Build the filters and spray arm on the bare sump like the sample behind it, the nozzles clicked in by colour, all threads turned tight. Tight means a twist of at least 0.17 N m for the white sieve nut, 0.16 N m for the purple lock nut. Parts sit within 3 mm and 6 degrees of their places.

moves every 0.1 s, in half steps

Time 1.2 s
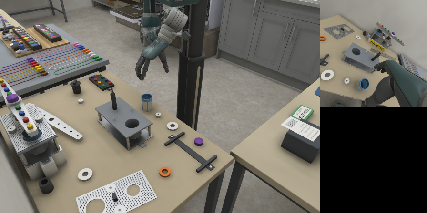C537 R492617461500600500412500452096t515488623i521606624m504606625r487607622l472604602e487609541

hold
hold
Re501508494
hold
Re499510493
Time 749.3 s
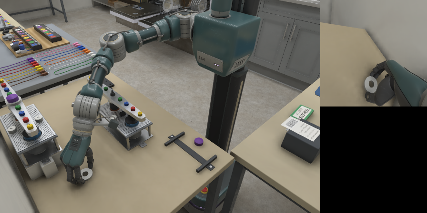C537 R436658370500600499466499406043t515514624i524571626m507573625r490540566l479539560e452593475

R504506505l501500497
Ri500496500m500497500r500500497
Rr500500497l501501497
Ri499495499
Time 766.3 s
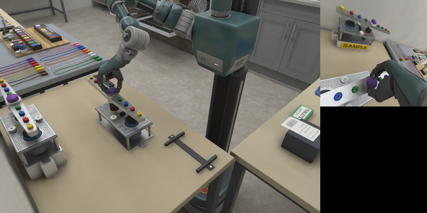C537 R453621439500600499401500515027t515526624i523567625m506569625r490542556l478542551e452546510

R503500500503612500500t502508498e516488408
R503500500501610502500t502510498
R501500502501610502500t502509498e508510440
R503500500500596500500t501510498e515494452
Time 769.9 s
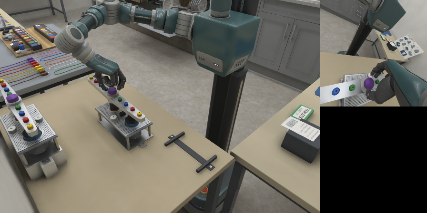C537 R452617439501600499600499507041t515519624i523575625m507575625r490541566l479539559e445568510

R503520500501434502500
R501518502501464502500e502502470
R501510502501486502500
hold
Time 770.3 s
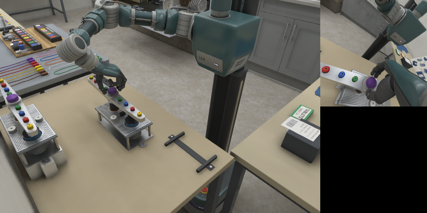C537 R452620439501600500588499547041t515519624i523575625m507575625r490541566l479539559e445569503

hold
R503500500500502503500t500504500i500496500m500497500
R503500500498506501500t500505500i500495500m500491500
R503498500500510500500i500495500m500496500
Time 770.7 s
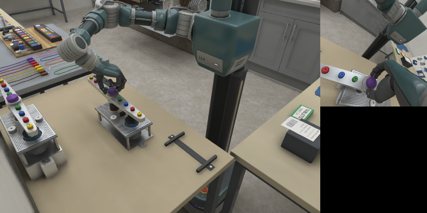C537 R452621439500600500589500545033t515522624i523571625m507570625r490541566l479539559e445569503

R503498500500520500500t500504500i500495500m500495500
R503500500501554502500t500504500i500495500m500496500
R503500500501588502500e497504567
R502500503500606500500t500502499i500498499m500499499
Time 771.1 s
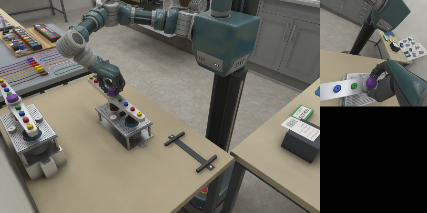C537 R452621439500600501600500502029t515524625i524568626m507568626r490541566l479539559e444570511

R501498502498612501500t501507499i499497499m499498499r500500498l500500499e507498602
R503498500498612501500t502512497i499495498m499495498r500500497l501500497
R504498499498612501500i499494499e520492599
R504500499500612500500t502512497i499492498m500492497r500500497
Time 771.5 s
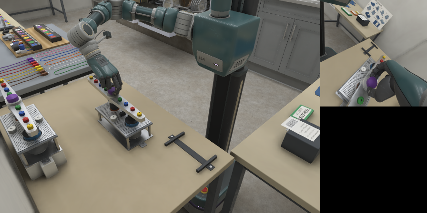C537 R452621440500600500572500430027t515526624i524568625m506568625r491540563l479539557e447569531

R504498499500610500500r500500497l500500497
R504498499500600500500m500493498e526480561
R503498500498588501500r499500497
R503498500498582501500r499500497l500501498e520470528
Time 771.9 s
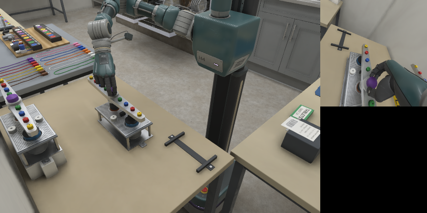C537 R452621440500600500511500401026t515526624i524567625m506568625r490540560l479539554e452565544

R504498499500580500500e511480514
R504498499503580500500e499502498
R504500499503584500500r500501498l500501498e488522484
R503500500501592502500
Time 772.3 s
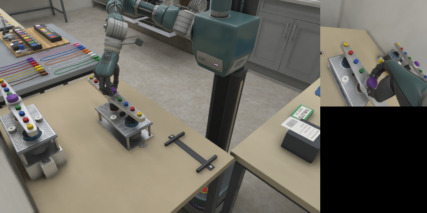C537 R453621439501600500455500411026t515526624i524567625m506568625r490541557l478540552e452564544

R503500500501598502500
R503500500501604502500
R503498500503610500500r500502499l500501500
R503498500503612500500e491460382
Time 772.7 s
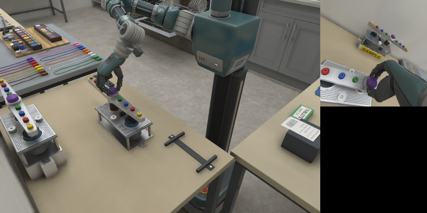C537 R453621439501600499406500465026t516526624i524567625m506568625r490542556l478541551e448559529

R503498500504612502500
R503498500502612503500
R504500499503612500500e515468394
R503498500503612500500e529446405
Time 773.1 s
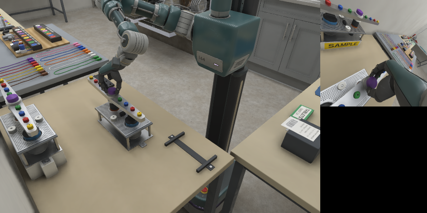C537 R452621439500600500410500543026t516526624i524567625m506568625r490543556l478542551e449553506

R503498500501612502500e535448419
R503498500501612502500e532462431
R503496500501598502500
R503496500501558502500
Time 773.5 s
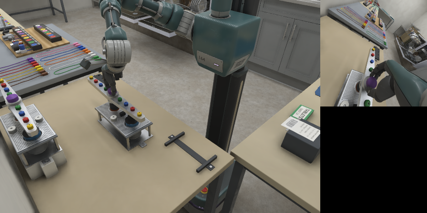C537 R452621439500600501461499592026t516526624i524567625m506568625r490543556l478542551e455545492

hold
hold
hold
hold
R504492499500488500500t500508498i499496499m500496498e504492505
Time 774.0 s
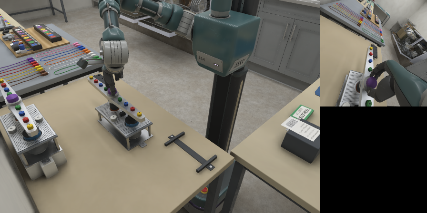C537 R452621439500600500464499593026t516526624i524567625m506568625r490543556l478542551e455545491

R504486499500472500500t500502500i500499500m500499500e504486512
R506480501499438498500t500499500i500501500m500501500e502480529
R503480500499406498500t500498500i500501500m500502500e499480550
R503488500500388500500t500498500i500502500m500502500e494488566
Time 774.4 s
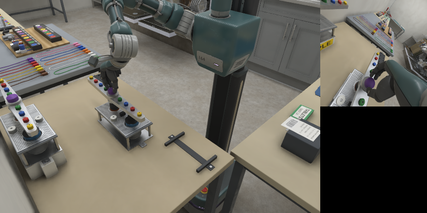C537 R453618439500600500429500571029t516525624i524568625m506569625r490543556l478542551e456542497

R503496500500384500500t500496500i500504500m500504500r500500501l500500501e489500583
R503500500499384498500t499495500i500506500m500506500r500498504l501498503
R504500502499384498500i500505500r500499503l501497504e486524614
R504500502499384498500t499497500r500498506l501498506
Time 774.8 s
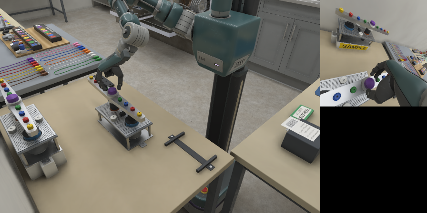C537 R453618439501600500400501495039t516520624i524574625m506575625r490541559l478540554e453544516

R506500501497384500500r500499505e496552623
R503500500497390500500r500500504
R503500500497396500500r500500502l500500502
R503500500499404498500r500500502e509548575
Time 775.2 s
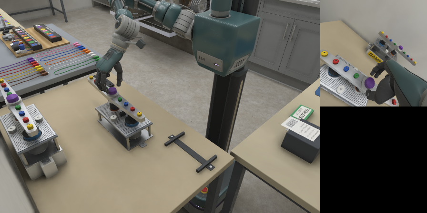C537 R453617440500600500433500426041t515519624i524575625m506575625r490541564l479539558e453554538

R502500499499412498500
R500498497499418498500r500500502
R500500500499420498500
R500500500497420500500
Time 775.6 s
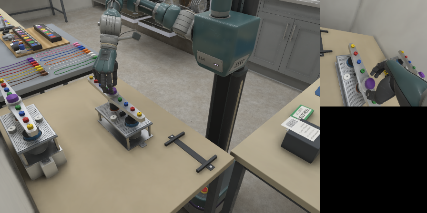C537 R453617440500600500488500401042t515518624i524575625m506575625r490541566l478539559e453561545

R500500500497420500500
R500500500500414500500
R503498500500406500500
R504498499500398500500e476510437
